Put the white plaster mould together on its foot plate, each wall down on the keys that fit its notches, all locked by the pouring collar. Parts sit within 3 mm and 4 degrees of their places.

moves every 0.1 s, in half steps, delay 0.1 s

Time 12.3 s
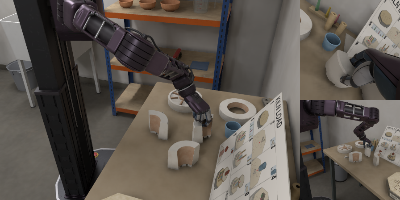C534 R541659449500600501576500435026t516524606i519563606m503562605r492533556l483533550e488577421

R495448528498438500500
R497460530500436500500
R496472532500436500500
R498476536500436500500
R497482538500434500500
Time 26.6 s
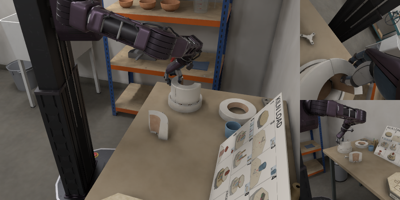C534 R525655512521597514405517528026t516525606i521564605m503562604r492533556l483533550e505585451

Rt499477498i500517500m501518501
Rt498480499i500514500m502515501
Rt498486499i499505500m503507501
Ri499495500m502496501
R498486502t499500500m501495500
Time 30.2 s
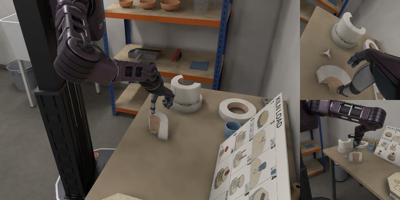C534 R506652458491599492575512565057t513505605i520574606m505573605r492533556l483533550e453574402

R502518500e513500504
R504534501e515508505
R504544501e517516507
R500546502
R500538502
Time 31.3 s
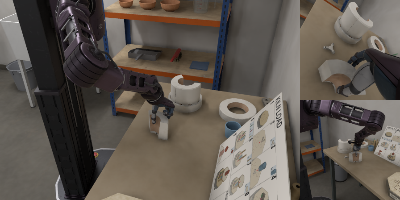C534 R506663458491599492575512565057t513505605i520574606m505573605r492533556l483533550e458578404

Rt502525500i500489501m498488500
Rt504530495i501484498m500485496
Rt504529492i500485497m501485495
Rt504532487i499485496m501486494
Rt502532486i499485496m501486494
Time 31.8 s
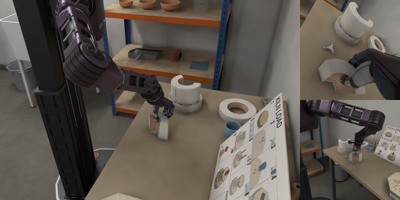C534 R506663458491599492575512565025t516524605i520562606m503561604r492533556l483533550e458578404

Rt501532486
Ri499484496
hold
hold
R500476502
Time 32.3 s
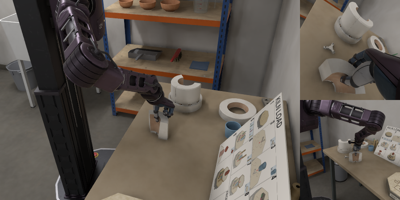C534 R506663458491599492575512565024t516525605i520562606m504561604r492533556l483533550e458578404

R501448504
R506410511
R513382521
R526374537500498502500
R539384556500496502500
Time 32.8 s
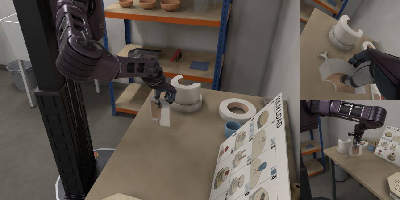C534 R508645460491599492575512565024t516525605i520562606m504561604r492533556l483533550e455573402

R553406577e577474524
R565428589500496500500e600480540
R575452601e618482558
R579472606500498500500
R580486610500498500500
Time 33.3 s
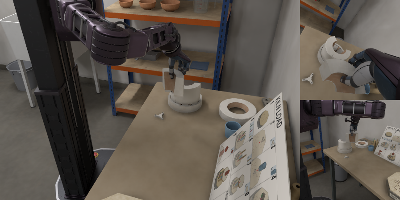C534 R523627480491599491573513567024t516525605i520562606m504561604r492533556l483533550e473567410

R579494612500496498500
R578498610
R578502610500498498500
R578510610500498498500
R573526605500496498500e558518606
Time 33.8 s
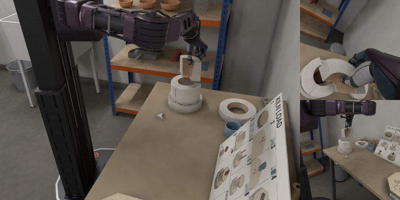C534 R543626506490599491572513569024t516525605i520562606m504561604r492533556l483533550e498568432

R552558585e540536593
R528588560e522554571
R498596522e503558531
R479586494e490550498
R473564479e485536481
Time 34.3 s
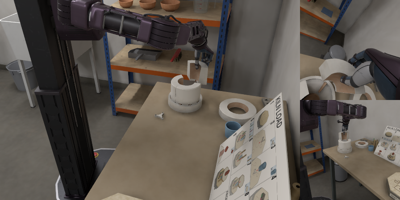C534 R551643521491599491570513570024t516525605i520562606m504561604r492533556l483533550e507577452

R477544482e489524484
R487520492
hold
R498498502
hold
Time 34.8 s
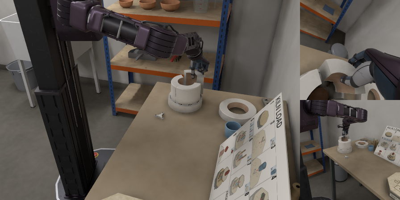C534 R548651518491599491571512570024t516525605i520562606m504561604r492533556l483533550e505582449

hold
hold
hold
R496500499
R494500497502500502500
R491502494
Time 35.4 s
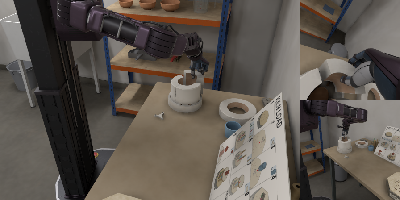C534 R547651518491599491571512570024t516525605i520562606m504561604r492533556l483533550e505583449

R491502494
R491502494500500502500
R491502496
R491504496500502502500
R492506497
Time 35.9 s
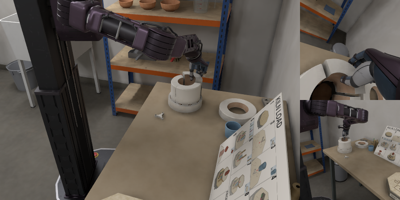C534 R545652516489599492570513570024t516525605i520562606m504561604r492533556l483533550e504583447

R494506497
R496506499
R496508501
R498508502
R498508502
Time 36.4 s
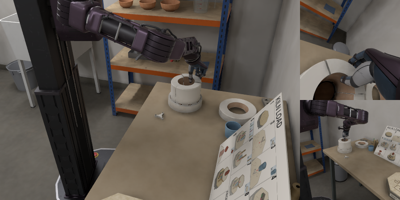C534 R545655515489599492571514569024t516525605i520562606m504561604r492533556l483533550e503584447

R498506502
R498504502
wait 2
R498504502t500517495i499492499m500493498
Rt500501500i500500501m500499500
Rt500498500i500502500m500502500
R498502502t500496500i500504500m500504500
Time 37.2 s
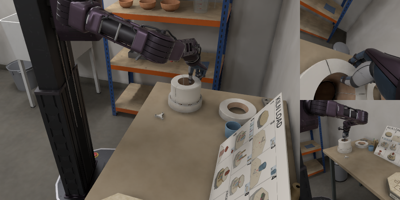C534 R545656515489599492571513569025t516524606i520563606m503561604r492533556l483533550e503585447

Rt499485499i500509499m500511501
Rt498479498i500515499m501518501
Rt498485499i500508499m501512501
Rt498493499i500501499m501502500
Rm501496500
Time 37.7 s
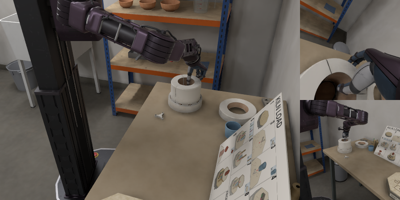C534 R544656515489599492571514569059t514506605i520577605m504578605r492533556l483533550e503586447

R500486502t499505500i500494500m501495500
R498462502m501495500
R510438488502500498500m500495500
R531424461505502495500t500508499i499495500r500500499
R555432433510504490500t500501500i500499500m500499500
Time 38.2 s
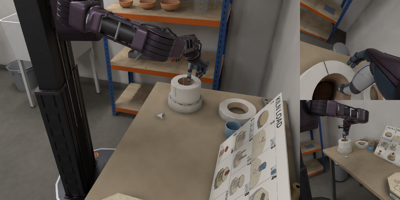C534 R545650514489599492571513569049t513509605i520570605m505571605r492533556l483533550e503582445

R573456410515506482500m500499500e473480444
R584484397520508477500l500500501e465498445
R584506393521508475500i500501500
R581530399521508475500
R575556410519508475500
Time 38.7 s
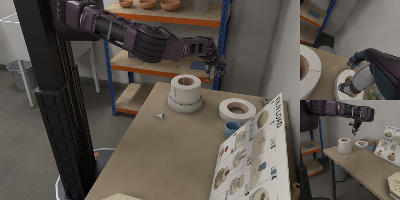C534 R563641493503600506575493566046t513510604i520569605m505569605r492533555l482533550e497579433

R557580429517508475500
R535592453512508478500r500500501
R514584476509506485500
R503566492
R498542502
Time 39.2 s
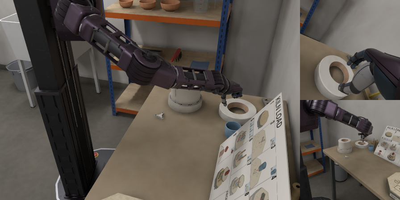C534 R576659477521596518576472559047t513510605i520569605m505569605r492533556l482533550e492599437

hold
hold
hold
R500516502498500498500
R500532502
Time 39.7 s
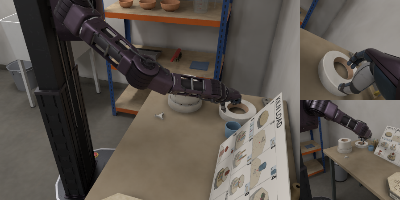C534 R576664477522596519576471559047t513510605i520569605m505569605r492533556l482533551e491603440

R497544504
R497544504
R498534502500502498500
R498524502
R500512502
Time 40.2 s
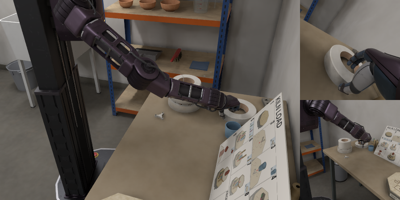C534 R576673477523596518575470559047t513510605i520569605m505569605r492533556l482533551e491609448

hold
hold
hold
Rt501506500i498494500m498494500
Rt502519500i498493501m498491501
Rt503526497i499485497m499485496
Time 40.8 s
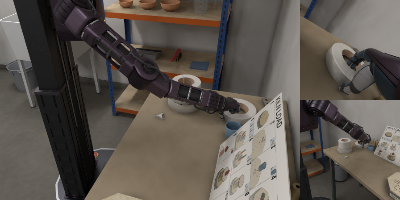C534 R576675477524595518576470558045t513511605i520568605m505568605r492533556l482533551e491610450

Rt504528494i500485497m500485495
Rt504533488i500485496m500485494
Rt503533488i500485496
Ri500485496
Rm500485494
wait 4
R497498504
hold
